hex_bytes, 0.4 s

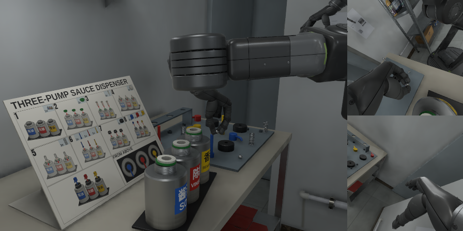R 623 51 1444, 0 100 0, -83 0 56, 96, tips 15 -12 123, 21 106 124, 4 106 125, -13 107 122, -28 104 102. L 128 293 890, 0 100 0, -89 0 -46, 7, tips 15 -35 124, 24 -56 125, 6 -58 125, -10 -41 61, -22 -40 55. Base. Camera 421, 0 27 96, 100 0 0

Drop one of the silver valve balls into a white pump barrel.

8047FD7FD800800800000800800800800800800800800800800800800800800800A61B6F609800800800FFF800800800800800800800800800800800800800800800800800800
